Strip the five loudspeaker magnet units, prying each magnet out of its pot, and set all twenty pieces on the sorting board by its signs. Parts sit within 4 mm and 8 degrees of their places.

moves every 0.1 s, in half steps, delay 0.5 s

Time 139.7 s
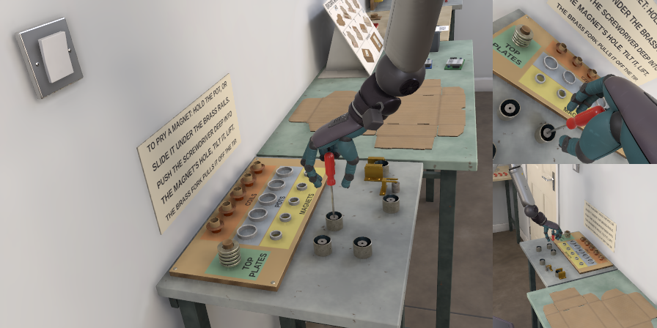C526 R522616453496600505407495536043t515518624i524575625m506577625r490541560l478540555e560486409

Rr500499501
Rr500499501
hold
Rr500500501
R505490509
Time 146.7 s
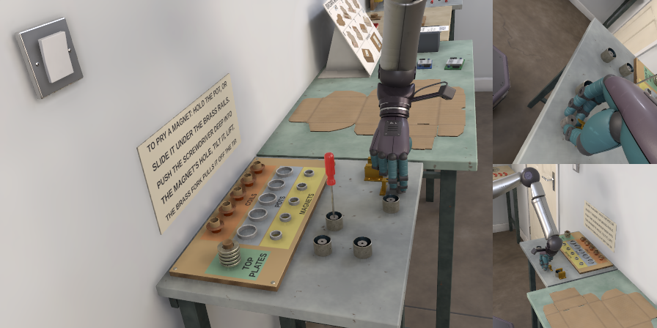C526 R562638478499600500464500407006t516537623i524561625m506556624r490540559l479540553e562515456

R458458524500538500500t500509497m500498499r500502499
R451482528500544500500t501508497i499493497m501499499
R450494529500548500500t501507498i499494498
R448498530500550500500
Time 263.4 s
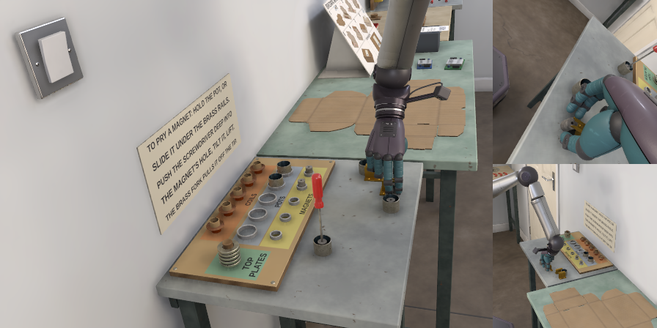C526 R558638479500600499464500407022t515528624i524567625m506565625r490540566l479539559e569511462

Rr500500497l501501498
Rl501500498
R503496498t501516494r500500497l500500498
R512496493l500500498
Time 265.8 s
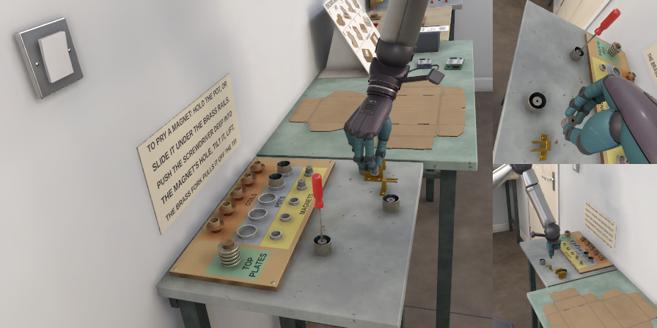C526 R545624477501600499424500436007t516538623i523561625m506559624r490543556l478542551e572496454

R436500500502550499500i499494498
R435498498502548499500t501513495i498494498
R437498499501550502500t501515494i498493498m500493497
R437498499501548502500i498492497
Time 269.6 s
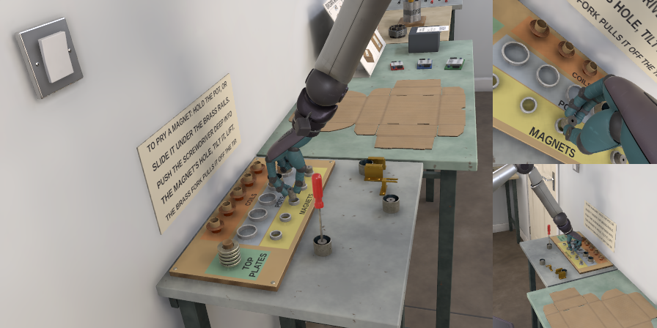C526 R504632477513599494408514536007t515537623i524560625m506559625r490543556l478542551e558502441

R498504501503500505500
R502504499504500511500
R508510498506500515500
R510506497505500518500
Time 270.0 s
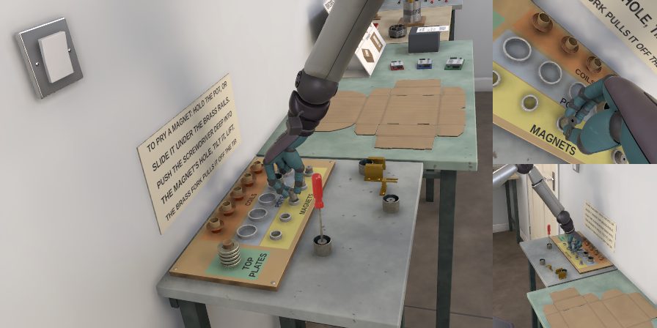C526 R504632477519598492409521535007t515537623i524560625m506559625r490543556l478542551e554504435

R514514492505500513500
R510500497506500515500e654552689
R506496499506500515500t501513496e640568653
R504494500505500518500t502514495
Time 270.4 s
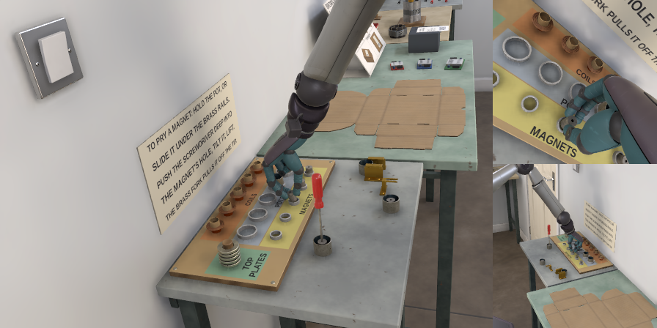C526 R504634477517598493408518535007t515537623i524560625m506559624r490543556l478542551e558504441

R503496501504500516500
R503500501502500512500
Rt501512496i499493498
hold
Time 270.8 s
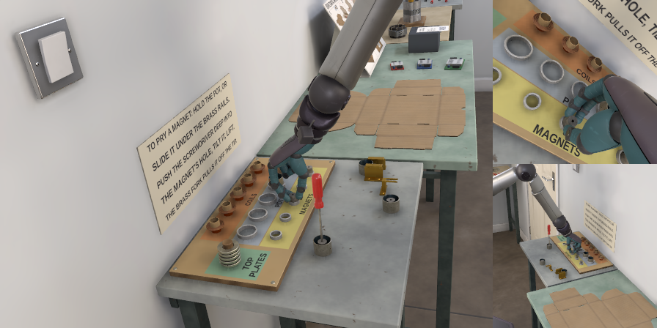C526 R505635476509600497407510536008t515537623i524561625m507559624r490543556l478542551e579509469

hold
hold
hold
Rt500509496i499495498m499495498
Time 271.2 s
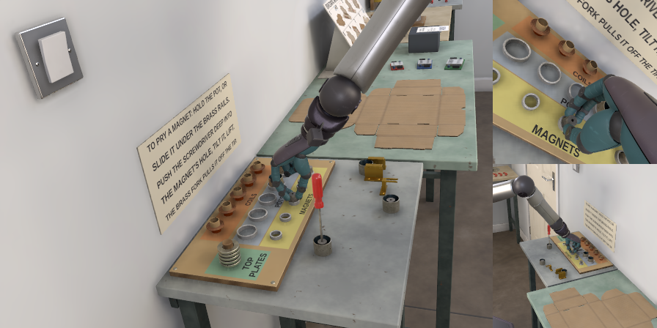C526 R505635477501600499407501536007t516538623i524561625m507559624r490543556l478542551e590517479

Rt500504499i499498500m500498500
Rt500499500i500501500m500501500
Rt500497500i500503500m501503500
Rt500496500i500505500m500505500
hold
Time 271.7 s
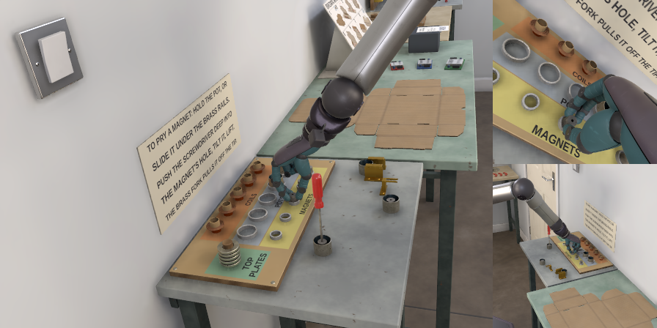C526 R505635477500600499407501536007t516537624i524560625m507559624r490543556l478542551e590517479

Rt500496500i500502500r500499501l500499501
Rt500496500m500502500r500499502l501497503
R501498497t499494500i500502500m500504500r500498506l501497504
R501474497t499487500i500511500m500512500r500499504l500499504
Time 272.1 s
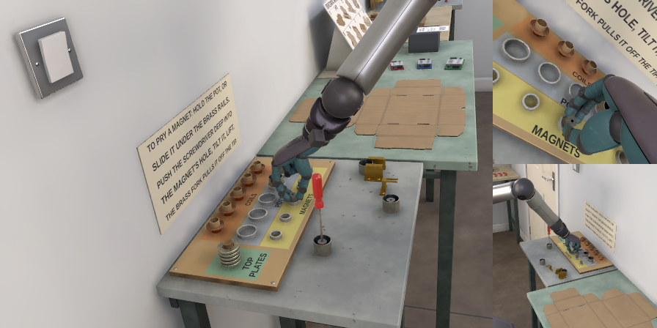C526 R505635477500600499407501536012t516535624i524563625m507561624r490543556l478542551e590517479

R502444499r500497504l500500503
R502420499t500492501r500498504
R503414501l501500502
R502434499
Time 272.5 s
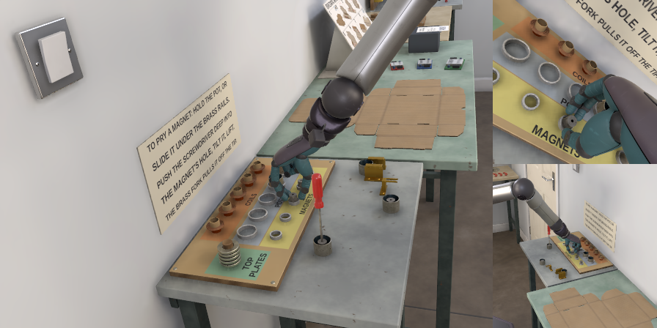C526 R505635477500600499407501536020t516530624i524565625m506565625r490542557l478540552e590517479

Rr500501501l500500502
Rr500501501l500500502
Rr500501501
Rr500501501
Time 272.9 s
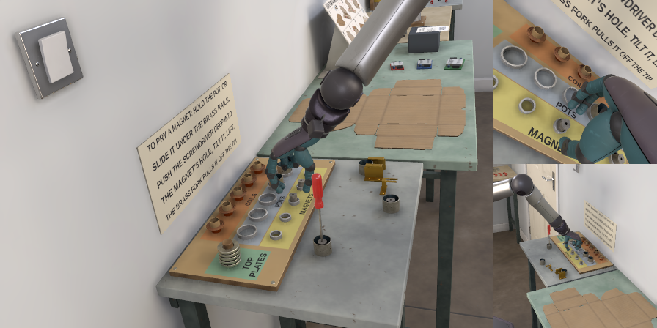C526 R505627477500600499407501536043t515518624i524576625m506576625r490539563l478540556e590507475

hold
Rr500500501
R508502498
R521506497498498497500
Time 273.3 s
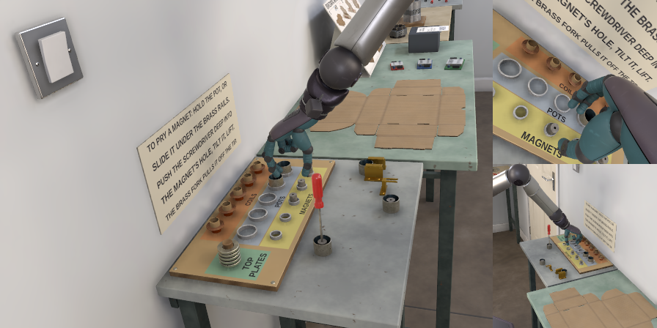C526 R505620477500600499407501536043t515518625i524576625m506576625r490540565l478540558e590502472

R537512497495496491500e493484488
R552516498493494488500e486472476
R561516502492494486500e485466469
R567510508491494489500e486464467
R565500518e485460462
R561490530496498500500e486458460
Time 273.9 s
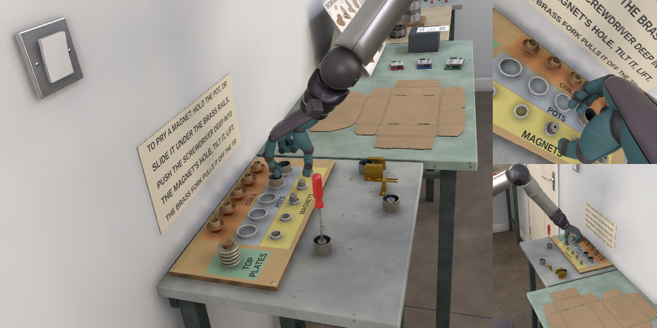C526 R506621476501600499407501536043t515518625i524576625m506576625r490540566l478540559e590502472

R553480541501502506500e489460460
R546474548506506510500e491464464
R536468551510508513500e493468467
R526468550511508512500
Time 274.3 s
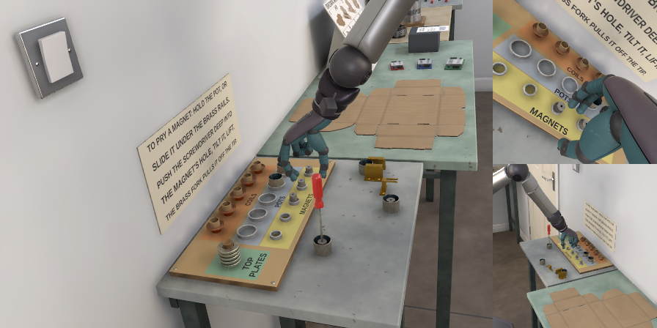C526 R516624477509599494406510532043t515518625i524576625m506576625r490540566l478540559e588496467

R519474542509506508500
R511482528507504505500
R508490514
hold
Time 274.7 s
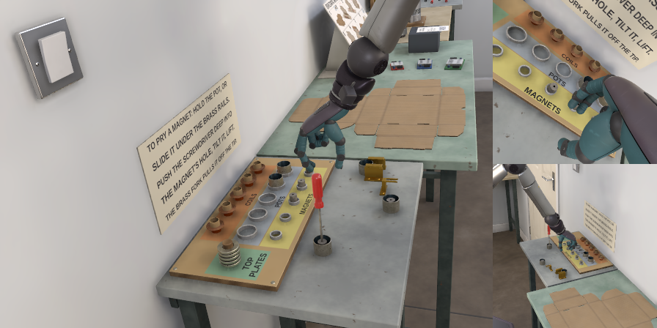C526 R524621483505600494406507533043t515518625i524576625m506576625r490540566l478540559e587490461

hold
hold
hold
R504502500
